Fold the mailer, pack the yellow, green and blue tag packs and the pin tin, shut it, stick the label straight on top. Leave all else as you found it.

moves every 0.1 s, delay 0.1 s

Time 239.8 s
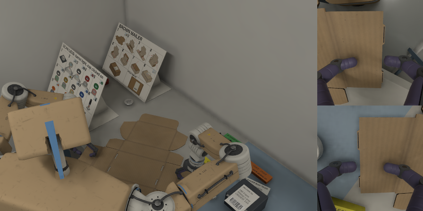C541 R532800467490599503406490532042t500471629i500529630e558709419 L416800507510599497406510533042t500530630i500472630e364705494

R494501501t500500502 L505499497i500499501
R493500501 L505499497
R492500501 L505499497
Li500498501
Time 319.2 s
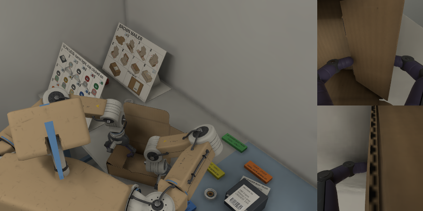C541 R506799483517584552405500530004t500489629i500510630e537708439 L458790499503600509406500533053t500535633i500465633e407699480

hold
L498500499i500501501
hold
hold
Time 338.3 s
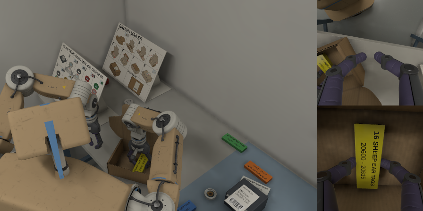C541 R479795490500600500406500533037t500470646i500523646e508702449 L431767493500600500421500561012t500515646i500486647e381679484

Rt500497500i500503500
Rt500494500i500509500
Rt500480500i500524500
Rt500471500i500533500
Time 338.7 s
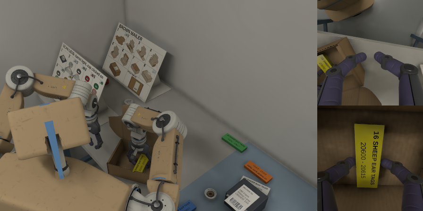C541 R479795490500600500406500533047t500465646i500529646e508702449 L431767493500600500421500561012t500515646i500486647e381679484

Rt500465500i500538500
Rt500464493i500538495
Rt500466485i500538486
Rt500471481i500534482
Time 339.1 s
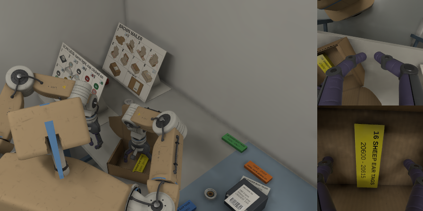C541 R479795490500600500406500533126t500422643i500573645e508702449 L431767493500600500421500561012t500515646i500486647e381679484

hold
hold
hold
Ri500504497
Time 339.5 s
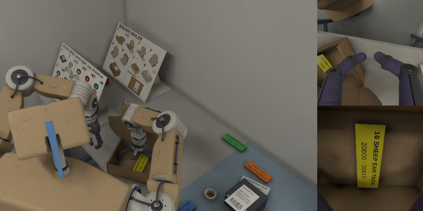C541 R479795490500600500406500533126t500401629i500599631e508702449 L431767493500600500421500561012t500515646i500486647e381679484

Rt500498497
Rt500497497i500505496
Ri500505496
R500496499
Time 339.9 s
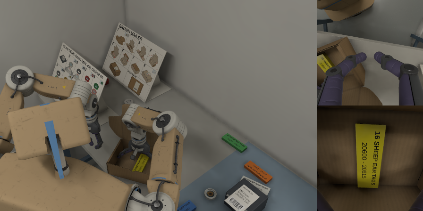C541 R479795490500600500406499533126t500401628i500600631e508702449 L431767493500600500421500561012t500515646i500486647e381679484

R500488499t500496497i500505495
R500477499i500506495
R500464498t500496496i500506494
R501454499t500495496i500507494
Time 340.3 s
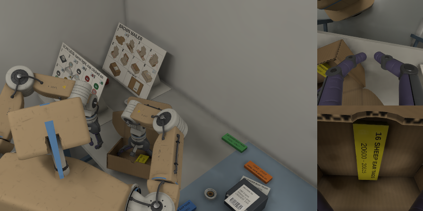C541 R479788490500600500406500533126t500401628i500600631e508699448 L431767493500600500421500561012t500515646i500486647e381679484

R503448499501500500500e499468490
R506447500504501500500t500494495i500507494e505466486
R511444500507502501500e514465482
R514443500509502502500t500494494i500508493e518464477
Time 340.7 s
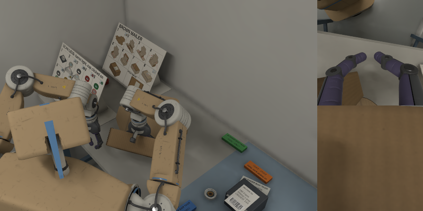C541 R480766491499600505406498534126t500401628i500600630e510685444 L431767493500600500421500561012t500515646i500486647e381679484

R515443501510502503500t500493493i500508492e517466474
R516443502510503503500t500492493e515470474
R519449502509503501500t500491492 L500498499
R523456504509504500500t500491492i500508493
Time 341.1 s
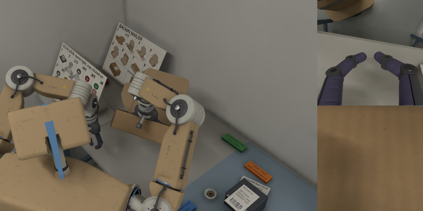C541 R487742492496598520408489536126t500401628i500600630e518670432 L431767493500600500421500561012t500515646i500486647e380679484

R530466506508505498500t500491492i500509492
R539476508508507495500e505487484
R546487510507508493500t500490491i500509491e504492489
R551494511506509491500i500510490e506499496
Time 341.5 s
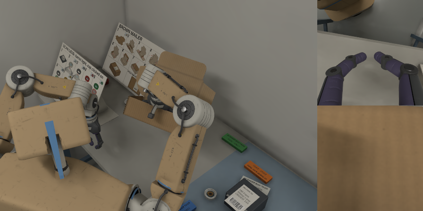C541 R502729496503595532410488543126t500401628i500600631e523663424 L432767493500600500421500561012t500515646i500486647e381679484

R554498512506510490500t500491491e506503500
R555499513506510490500i500511490e507506503
R555499513506510490500i500511490e507509505
R556499513507510490500t500491492i500511489
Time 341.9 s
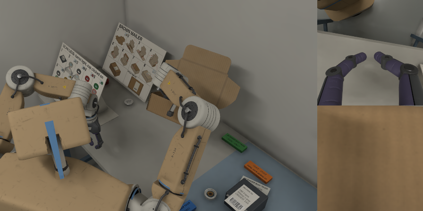C541 R527729502520590538416496554126t500401628i500600630e526663422 L432767493500600500421500561012t500515646i500486647e381679484

R555499512507510490500
R554501512506510490500
R551505512506510490500i500511487
R544511511506509491500e508521514
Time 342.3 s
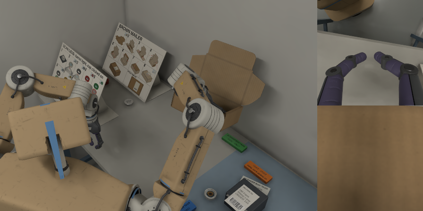C541 R551729508537583541425501566126t500402628i500600631e530668424 L432767493500600500421500561012t500515646i500486647e381679484

R537522509505507492500i500512486e513526513
R529533507505505494500i500512485e518531511
R520544505505503496500i500512485e522537509
R515552502504502498500i500511484e522540508
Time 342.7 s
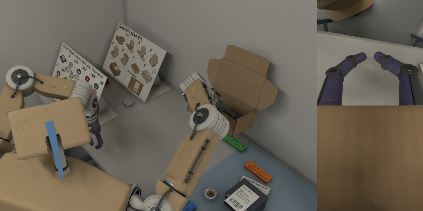C541 R567741512549576543432503573126t500402628i500600631e535677428 L432767493500600500421500561012t500515646i500486647e381679484

R512555502504502498500t500491492i500511483e519542507
R511556502504501498500i500512482
R510556502503501498500i500512482
R509552501503501499500i500512482
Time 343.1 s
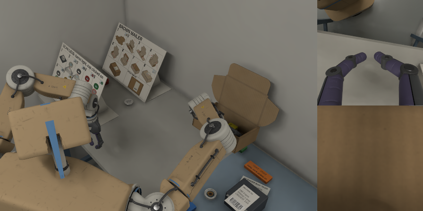C541 R573765513552573545433502575126t500402629i500601631e544694431 L432767493500600500421500561012t500515646i500486647e381679484

R506538501503501499500i500511482
R504524500i500511483
R500510499i500511483
Ri500511483
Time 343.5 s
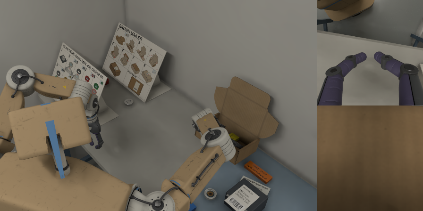C541 R577780514554571546435500576126t500402629i500601630e545705433 L432767493500600500421500561012t500515646i500486647e381679484

Ri500511483
Ri500511483
Ri500511482
R498498499t500490492i500511482
R497498499i500511482
R496497499i500511482
Ri500511482
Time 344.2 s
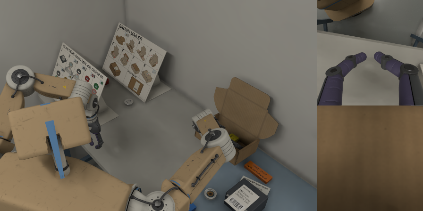C541 R576780514553571546435500576126t500402629i500601630e546706433 L432767493500600500421500561012t500515646i500486647e381679484

Rt500491492i500511482
R499498499i500511482
Ri500511482
R495496495i500510483
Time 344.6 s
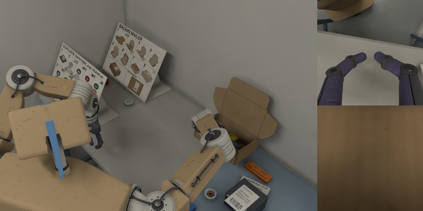C541 R576780514553571546435500576126t500403629i500602630e545706433 L432767493500600500421500561012t500515646i500486647e381679484

R488493490i500510483
R479490482i500510483
R470486473i500510483e504485492
R469486472i500510483e501484495
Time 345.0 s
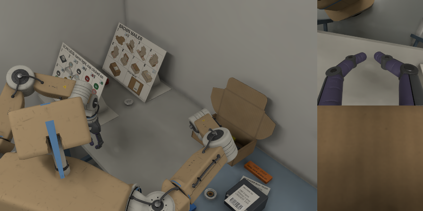C541 R572778510553571546434500576126t500403629i500602630e547703431 L432767493500600500421500561012t500515646i500486647e381679484

R477489479t500491493i500510483
R486494489i500510483
R494497495i500510483
Ri500510483
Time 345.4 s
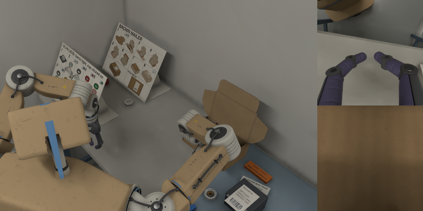C541 R561774502553571547434500575126t500403630i500602630e548698429 L432767493500600500421500561012t500515646i500486647e381679484

Ri500510483
Ri500510483
Ri500510483
R495499499500499500500i500510483
R489500498500498500500i500510483
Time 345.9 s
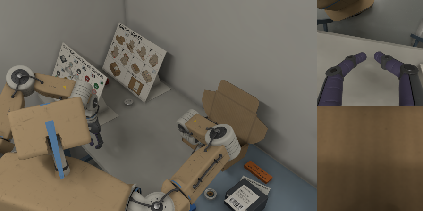C541 R561774501553571546434500576126t500403630i500602630e548698429 L432767493500600500421500561012t500515646i500486647e381679484

R479501496501496500500t500492493i500510483
R469502495501494499500i500510483
R464503494500492499500i500510483
R462503494500492500500i500510484
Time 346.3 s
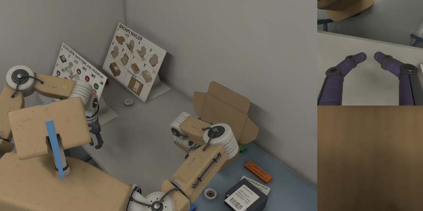C541 R551776500550570551429500570126t500404630i500603629e546698430 L432767493500600500421500561012t500515646i500486647e381679484

R463504494500492500500t500491494i500510484
R462504494500492500500i500510484e485501512
R462504494500492500500i500510484e482499513
R462503494500492500500t500491493i500510484e479494513
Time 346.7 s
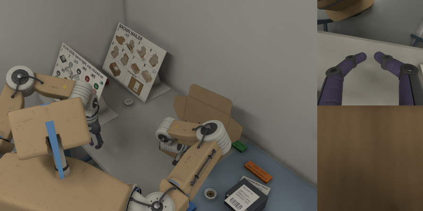C541 R535778498544570556421500561126t500404631i500603629e542699434 L432767493500600500421500561012t500515646i500486647e381679484

R462504494500492500500i500510483e476494514
R463504494500492500500t500491492i500510484e476496513
R463504494500492500500i500510484e473493512
R463503494500492500500i500510484e472497512
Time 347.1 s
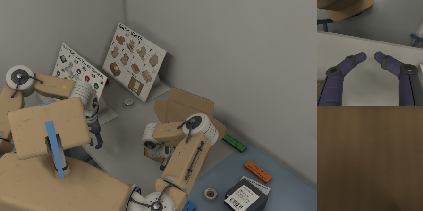C541 R519781496536570562414500551126t500404630i500603629e532697440 L432767493500600500421500561012t500515646i500486647e381679484

R462503494500492500500i500510483e475502511
R463504494500492500500i500510484e474503510
R463504494500492500500i500510484e469496508
R463504493500492500500i500510484e469498507
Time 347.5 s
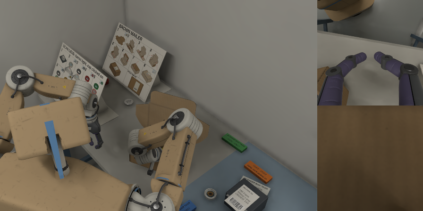C541 R503783495529570566409500541126t500404630i500603629e519696445 L431767493500600500421500561012t500515646i500486647e381679484

R465504494500493500500i500510484e475503506
R470506495500494500500i500510484
R479508496500495500500t500491492i500510483
R489511497500497500500i500510483
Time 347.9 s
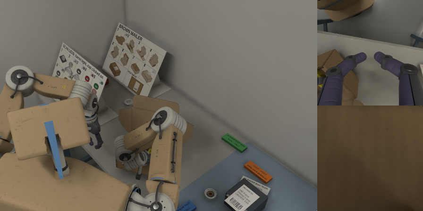C541 R488786493523570568405500531126t500404630i500603629e507696448 L431767493500600500421500561012t500515646i500486647e381679484

R496512498i500510484
R499511498i500510484
R500509498t500490493i500510484
R500507498i500509484
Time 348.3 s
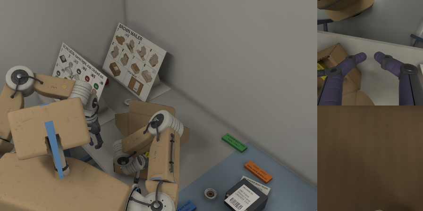C541 R486792493521570569404500530126t500404630i500603629e504701449 L431767493500600500421500561012t500515646i500486647e381679484

R500504498i500510484
Ri500510483
Ri500510483
Ri500510483
Rt500493495i500508486
Rt500507507i500490505
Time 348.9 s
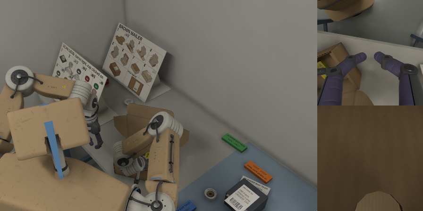C541 R486793493522569569405500530126t500404630i500603629e504703450 L431767493500600500421500561012t500515646i500486647e381679484

Rt500510509i500487507
R500501499t500512509
Ri500491505
Rt500505503i500499500
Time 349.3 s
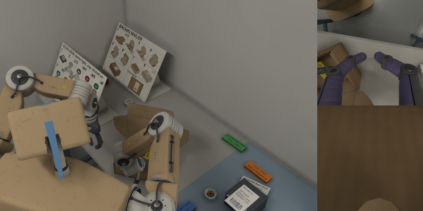C541 R487794493521570568404500530126t500412638i500591636e504703450 L431767493500600500421500561012t500515646i500486647e381679484

Rt500515507i500482508
Rt500501501i500496504
Ri500498502
Rt500496498i500503499
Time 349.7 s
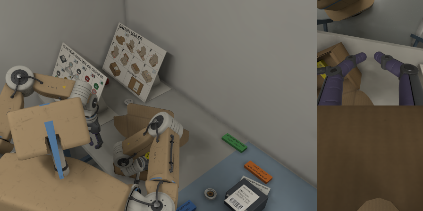C541 R486794493521570568404500530126t500424644i500580641e504703450 L431767493500600500421500561012t500515646i500486647e381679484

Rt500497498i500501500
Ri500500501
Rt500498499
R500494498
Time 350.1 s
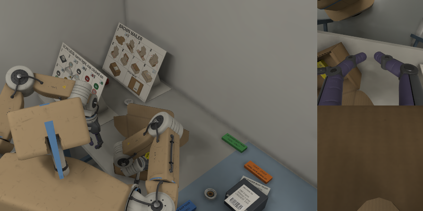C541 R486794493521570568404500530126t500417641i500584641e504703450 L431767493500600500421500561012t500515646i500486647e381679484

R500486498i500499500
R500474499
R500463499e503467492
R502459497e500457487
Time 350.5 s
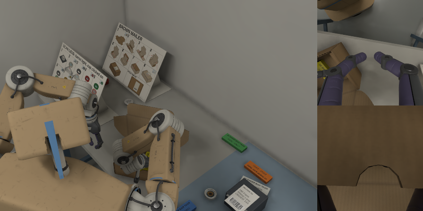C541 R487788492521570569404500529126t500416641i500583642e505699449 L431767493500600500421500561012t500515646i500486647e381679484

R505461494499501500500e505460485
R517470487497503501500e519471485
R532482477495506502500e532479485
R541491469494508503500e539486483
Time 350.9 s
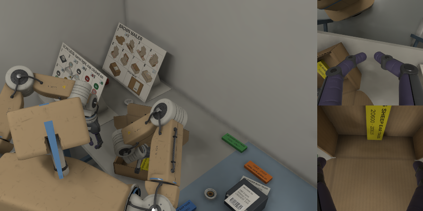C541 R490772490522571567405500531126t500417641i500583641e508682443 L431767493500600500421500561012t500515646i500486647e381679484

R545494467493508503500e544489479
R546495467493509503500
R546496469493509503500
R546498476494509502500
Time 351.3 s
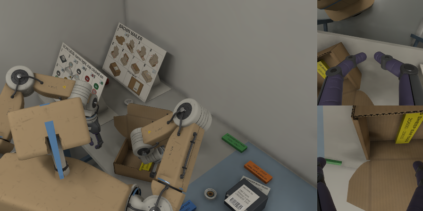C541 R509770476526578557409499542126t500417641i500583641e526676433 L431767493500600500421500561012t500515646i500486647e381679484

R547499484496509501500
R549499494498510499500
R549500504500510498500
R548502512502509497500
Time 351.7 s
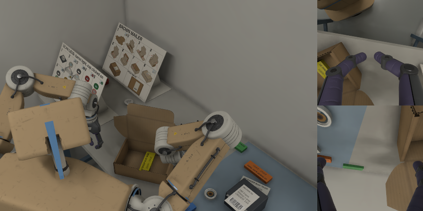C541 R530769469531582549416500554126t500417641i500583641e545679420 L432767493500600500421500561012t500515646i500486647e381679484

R549503518504510497500
R549504522504510496500
R546503525504509496500
R542504529505508496500e509526503
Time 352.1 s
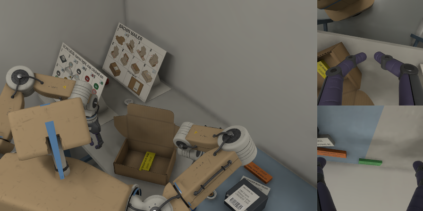C541 R551771476541579547424501565126t500417641i500583641e555686414 L432767493500600500421500561012t500515646i500486647e381679484

R535506533505507496500e504528511
R528507537504505497500e498526517
R520508542503503497500e490522524
R516510545503503497500e482520530
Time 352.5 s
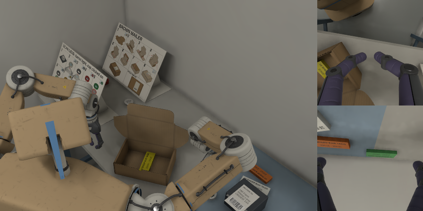C541 R568774491549574546432500573126t500417641i500583641e557696417 L432767493500600500421500561012t500515646i500486647e381679484

R512510547503502497500e476519533
R508508540503501498500
R504504528
R500502517502500499500
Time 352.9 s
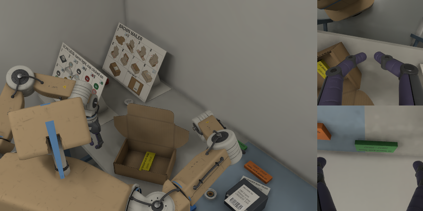C541 R576779509553572545435501576126t500417641i500583641e549704429 L432767493500600500421500561012t500515646i500486647e381679484

hold
R497499501
hold
hold
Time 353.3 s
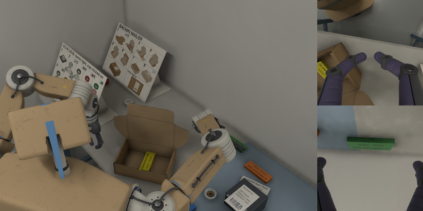C541 R576780514554571546435500576126t500417641i500583641e546706432 L432767493500600500421500561012t500515646i500486647e381679484

hold
R501500502
R505503505
R511507510
R515510514
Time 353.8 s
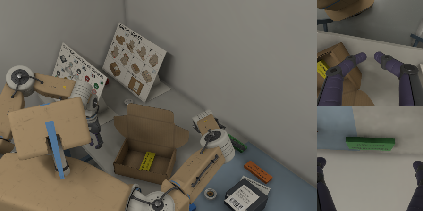C541 R578781515554571546435500576126t500417641i500583641e545707433 L432767493500600500421500561012t500515646i500486647e381679484

R518513516
R517514515
R512517510
R506520504501500500500
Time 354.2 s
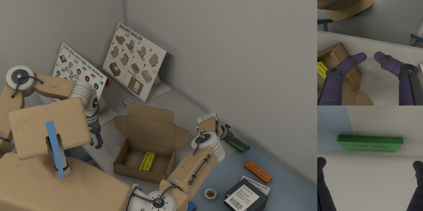C541 R586788522553571546435500576126t500417641i500583641e538717439 L432767493500600500421500561012t500515646i500486647e381679484

R501519499
R499514497
R498506497e479522504
hold
